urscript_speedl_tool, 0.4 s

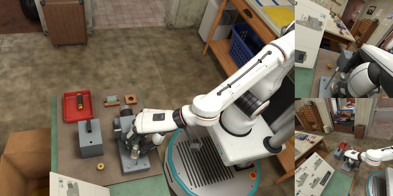R 48 772 374, -26 95 -14, -96 -24 16, 10, tips 22 46 176, 22 90 178, 10 64 89, -15 60 80, -31 59 73. Base. Camera 893, 9 78 62, 99 -11 0

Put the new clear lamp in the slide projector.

speedl(in_tool([-0.001, -0.002, 0.008, 0.00, 0.00, 0.00]), a=5)
rq_move(234)
set_thumb([-0.003, -0.026, 0.006])
set_index([-0.003, 0.024, 0.006])
set_middle([0.000, 0.000, 0.000])
set_ring([0.000, 0.000, 0.000])
set_little([0.000, 0.000, 0.000])
set_base([0.000, 0.000, 0.000])
